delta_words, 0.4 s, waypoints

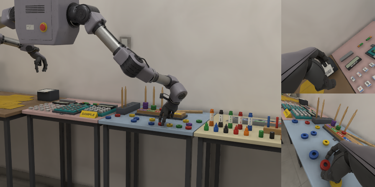R 125 508 2026, -28 96 -7, -10 5 99, 23, tips 15 20 124, 23 73 125, 5 43 74, -11 40 66, -27 38 59. L -683 283 2562, 0 100 0, -47 0 -88, 48, tips 15 -15 124, 23 -78 125, 5 -78 125, -11 -40 66, -27 -38 59. Base. Camera 526, 0 17 99, 100 -1 0

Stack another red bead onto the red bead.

R right 1 down 4 tipaway 0 close 8t500506500i500494500m500499500r500500501l500500500 L right 0 close 1t500500500m500500500r500500500l500500500 B500500500
